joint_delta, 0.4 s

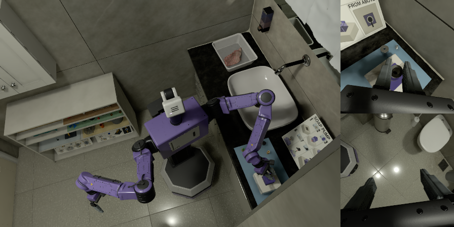R joints 116 9 -103 126 -142 125 135, 192 -570 321, 44 1 -90, 65 -70 30, 94. L joints 128 62 30 126 -124 -76 -49, 530 346 176, 67 34 -67, 45 -89 0, 25. Torso joints 799. Base. Camera 664 -180 1705, -48 12 -87, 48 86 -14

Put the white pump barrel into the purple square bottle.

R499501501500501499499500 L437476503476447516547475
